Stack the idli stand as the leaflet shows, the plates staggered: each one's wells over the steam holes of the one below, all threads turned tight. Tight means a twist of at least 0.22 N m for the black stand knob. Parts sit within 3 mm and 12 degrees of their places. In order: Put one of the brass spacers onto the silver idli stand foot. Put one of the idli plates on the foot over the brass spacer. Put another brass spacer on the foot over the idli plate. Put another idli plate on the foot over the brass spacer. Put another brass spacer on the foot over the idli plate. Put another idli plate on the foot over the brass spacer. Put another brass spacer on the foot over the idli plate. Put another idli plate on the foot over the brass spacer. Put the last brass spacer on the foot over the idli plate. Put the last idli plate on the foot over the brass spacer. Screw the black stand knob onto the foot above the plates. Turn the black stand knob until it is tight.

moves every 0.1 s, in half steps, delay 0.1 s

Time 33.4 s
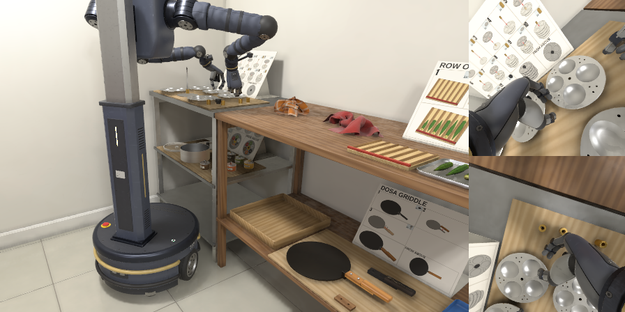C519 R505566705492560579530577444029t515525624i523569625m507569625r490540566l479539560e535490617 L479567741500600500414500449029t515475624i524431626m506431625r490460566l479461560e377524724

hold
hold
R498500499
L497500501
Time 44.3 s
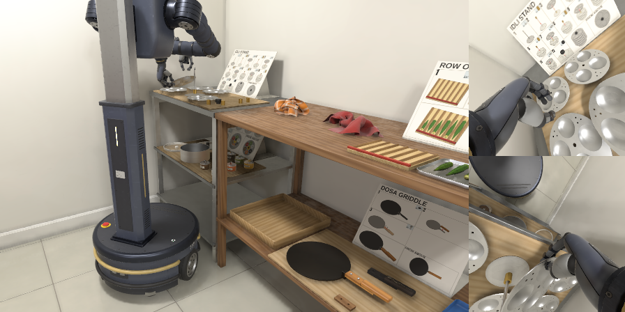C519 R415562736563563547434574489000t506545621i521547623m506560624r490543556l478542551e474513697 L428546787500600500414500449021t515471624i524435625m506435625r490460566l479461559e336505739

R482460508520508527500
R482460508520508527500
R483460506520506525500
R485458505519506522500
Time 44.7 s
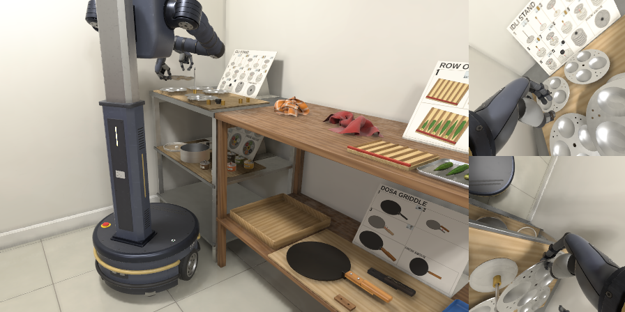C519 R410553738551568552419559502000t507545622i521548623m506559623r490543556l478542551e479513694 L428546787500600500414500449021t515471624i524435625m506435625r490460566l479461559e336505739

R490456503516506519500i499489495m499478486
R494456500511504515500
R496456499510502512500i497484492m499480487
R498454499509502510500i494480490m499483489
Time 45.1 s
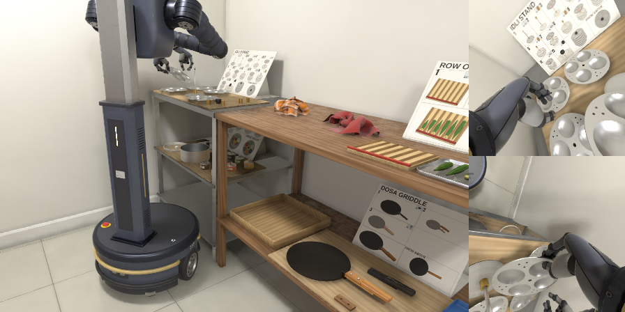C519 R408544739543569558411545512000t514543623i525553626m506556622r490543556l478542551e483514693 L428546787500600500414500449021t515471624i524435625m506435625r490460566l479461559e336505739

R501458498507504509500t510535479i493476488m499488493
R499464497505504508500t501531481i494471485m500498499
R499478497505502504500t492526485i496473487m500504505
R500490500t485520488i498485492
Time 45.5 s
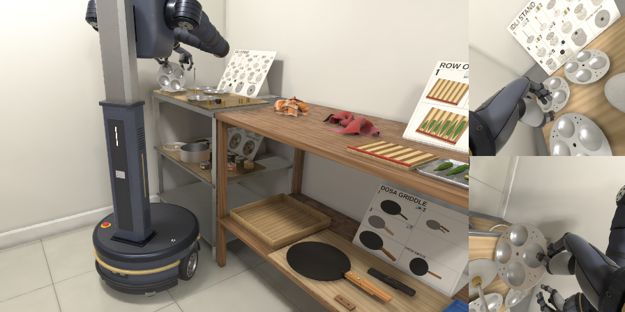C519 R407535739539569561409537516000t537556616i521549623m505541613r490543556l478542551e485512693 L428546787500600500414500449021t515471624i524435625m506435625r490460566l479461559e336505739

Rt484516492i498489495m500501503
hold
hold
Rt483517490i497488494m500498499
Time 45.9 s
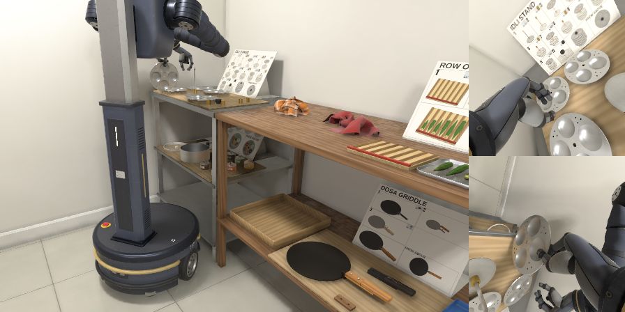C519 R407534739539569562408536517000t539559615i521544622m505544618r490543556l478542551e485512693 L428546787500600500414500449021t515471624i524435625m506435625r490460566l479461559e336505739

R500498500500498500500
R510496506498490499500t487509495i499498499
R525494514496482499500t487508496
R531494519497476497500
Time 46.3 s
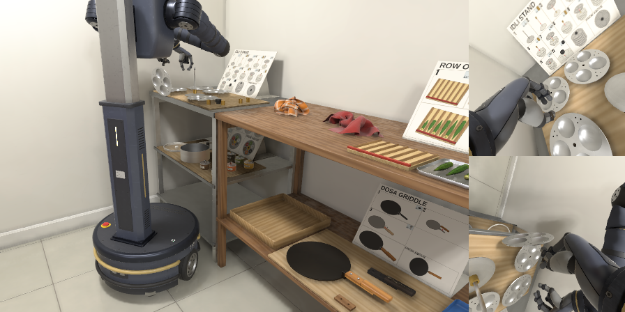C519 R408533740537569563408537514000t534567611i519536618m505542617r490543556l478542551e486511693 L428546787500600500414500449021t515471624i524435625m506435625r490460566l479461559e336505739

R523496513499484497500t486510495
hold
Rm500499499
Rt485509494i500499500m500499500l500501499
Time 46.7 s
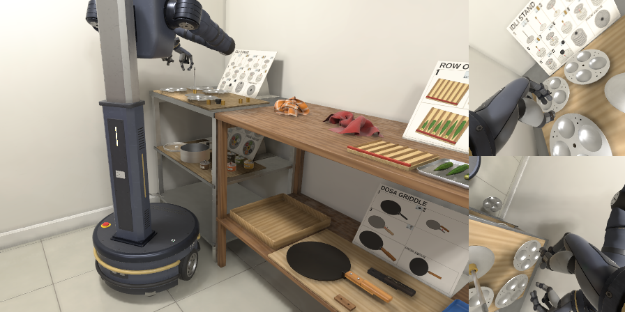C519 R412532743531569566408538503000t536566612i519535618m505542617r490543556l478542551e492509691 L428546787500600500414500449021t515471624i524435625m506435625r490460566l479461559e336505739

R500500500t484503498i500503502m500503502r500501498l500501498
Rt483495503i501506504m500507504
Rt482487507i501509505m501510505r500501498l500501498
Rt482480509i503511505m501511505r499501498
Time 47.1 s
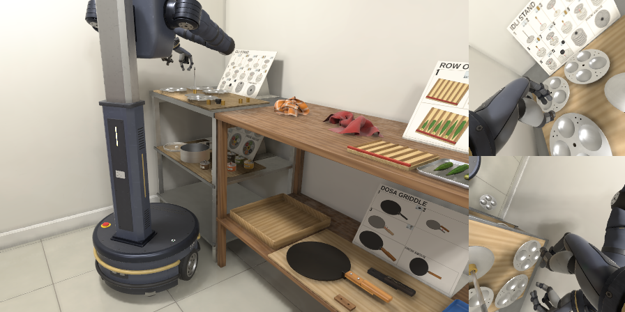C519 R412532743531569565408538503000t535564612i520540621m505546620r490544554l478543549e492509691 L428546787500600500414500449021t515471624i524435625m506435625r490460566l479461559e336505739

Rt482480508i502511504m501508504r500500501l500499501
Rt488481507r500499501l500499501
R515500499491496501500t488480508i501512504m500503501l501497502
R536498501478494500500t489473510i501519506m500507501r500498504l501499504
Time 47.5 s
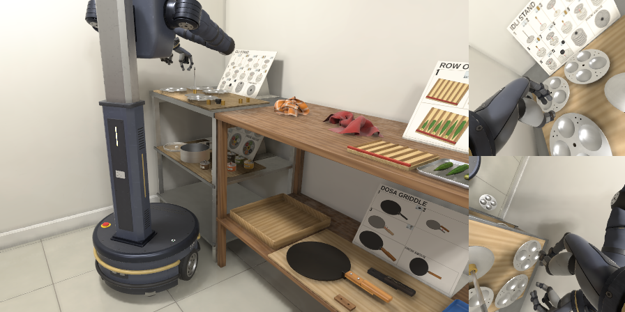C519 R412532743531569565408538503000t533558614i520542623m506556624r490544554l477542549e492509691 L428546787500600500414500449021t515471624i524435625m506435625r490460566l479461559e336505739

R567498504462490498500t489467510i501527505m500511501r500497508l502497507
R591498507445486498500t491473505i500525503r500498507l501498508
R603496510437488502500t492487501i500513499m500506500
R602496509437490503500t494496500i501505499r500500502l500500503
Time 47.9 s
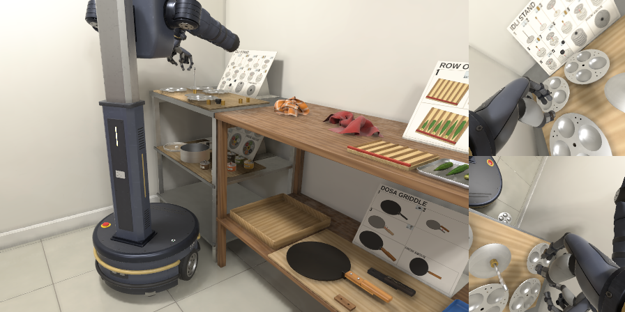C519 R426533743527584546409538485024t523527624i521565628m506566626r490540562l479539556e498504689 L428545787500600500414500449021t515471624i524435625m506435625r490460566l479461559e336505739

R583496506448492501500t495501500r500500502
R557498503461494500500i501500499r500500502
R530500501479498498500t498502500i501499499r500500502
Rr500500502
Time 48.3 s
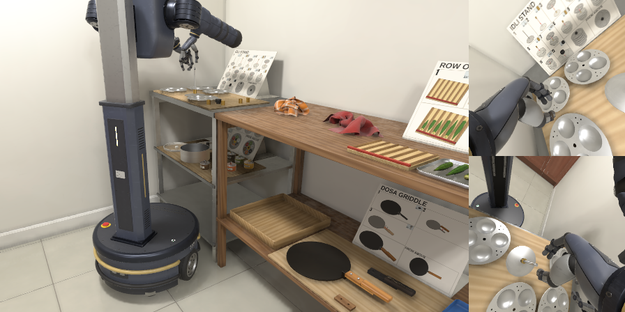C519 R444533743524596512409526467030t517523624i522570626m506568625r490540564l479539559e500500689 L428546787500600500414500449021t515471624i524435625m506435625r490460566l479461559e336505739

Ri501499500
hold
Rt500501501
R500510500t499501501i501499500
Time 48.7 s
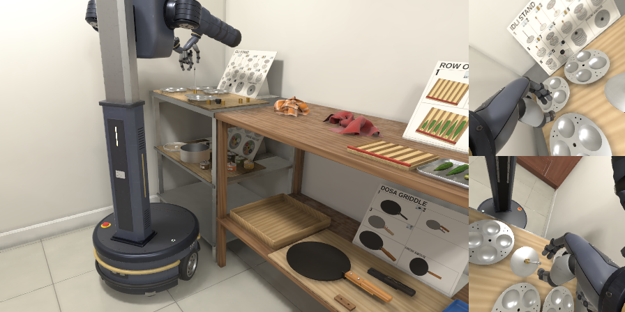C519 R445533743524597509410526466029t516524624i523569626m506568625r490540566l479539559e499499690 L428546787500600500414500449021t515471624i524435625m506435625r490460566l479461559e336505739

R500520500
R500530500
R502534501
R502532501
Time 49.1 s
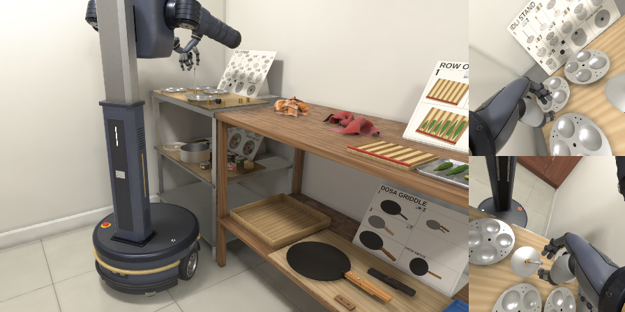C519 R445537743524597509410526466027t515525625i524568626m506568625r490540566l479539559e499501689 L428546787500600500414500449021t515471624i524435625m506435625r490460566l479461559e336505739

R500528500
R500518500
hold
R501500498
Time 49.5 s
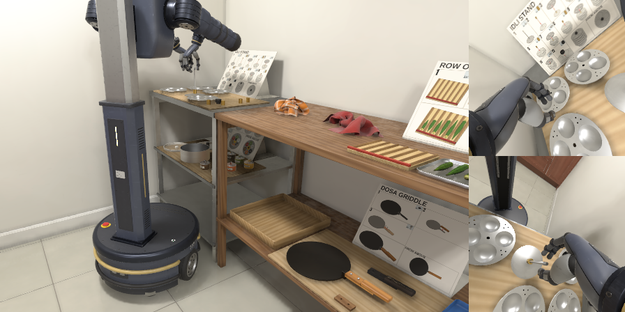C519 R445543743524597509410526466027t515525625i524568626m506568625r490540566l479539559e499504688 L428546787500600500414500449021t515471624i524435625m506435625r490460566l479461559e336505739

hold
Rt500503500i500496500m500497500
R500500500498498499500t500506500i500493500m500495500
Ri500493500m500495500
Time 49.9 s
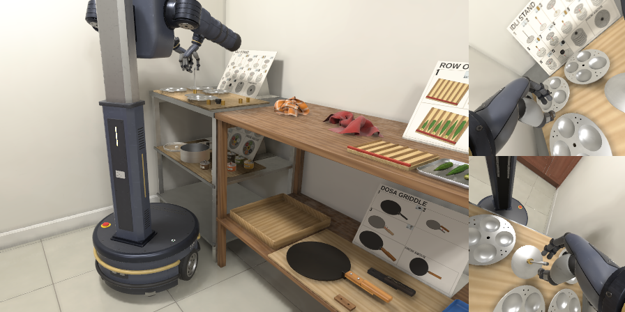C519 R445543743524597510410526466026t515526625i524567626m506568625r490540566l479539559e499504688 L428546787500600500414500449021t515471624i524435625m506435625r490460566l479461559e336505739

R498498499500498500500t500505500i499493500m500495500
Rt500505500i499493500m500495500
R500500500t500505500m500495500
Rt500505500i500497499m500495500
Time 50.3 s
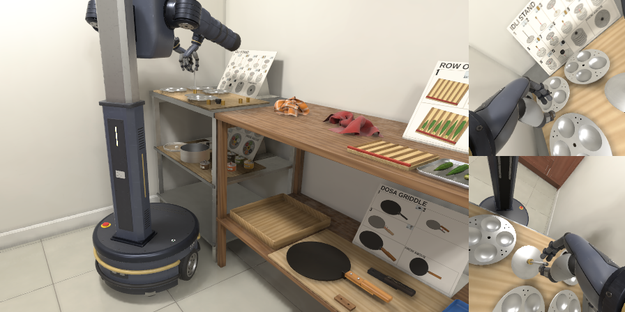C519 R445543743525597509410526465012t515533625i524558626m506561625r490540566l479539559e499504688 L428546787500600500414500449021t515471624i524435625m506435625r490460566l479461559e336505739

Rt500505498i500496498m500498499
Rt501513495i499493497m500496497r500500497l500501498
Rt502517493i498492497m499494496l501500497
Rt502517493i498493497r500500497l501501497
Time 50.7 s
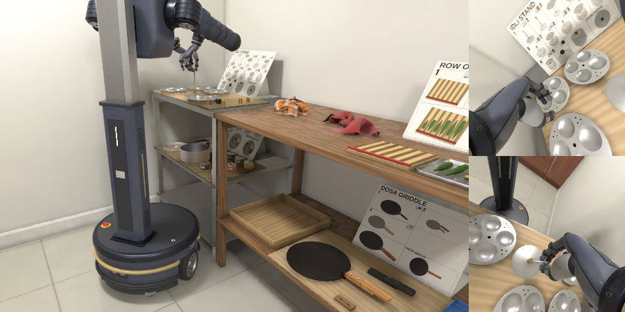C519 R445543743525597509410526465001t515538624i523552624m506556624r490540565l479539559e499504688 L428546787500600500414500449021t515471624i524435625m506435625r490460566l479461559e336505739

R491498501t501514495r500500497l501501498
R480498501500502500500i499495498r500500497l500500498
R474498501t501509496r500500497l500500498
R472496500t502508497r500500497l500500498
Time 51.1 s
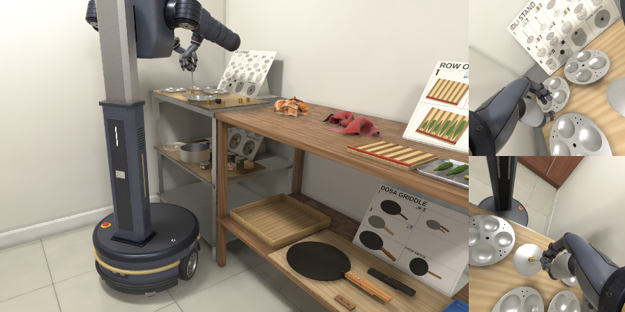C519 R443543743524597509410526465000t515544622i522549623m505555623r490540561l479540555e498504689 L428546787500600500414500449021t515471624i524435625m506435625r490460566l479461559e336505739

R474496501t502507497i499496499m501496499l500501498
R476498501t501506498m501497499r500501497l500501498
R483500500t501504498l500501498
R494500500t501503499i499496499m500501501
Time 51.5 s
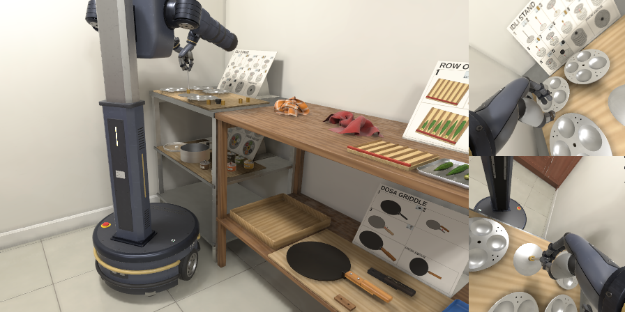C519 R437542743524597509410526466000t515545621i523551624m506551622r490540558l479541553e494504691 L428546787500600500414500449021t515471624i524435625m506435625r490460566l479461559e336505739

Rr499501499l500501499
Rt502501500i500497499m500502502
Rt502502500
R502492501t501499501i500500499m500504502r500500501l500500501
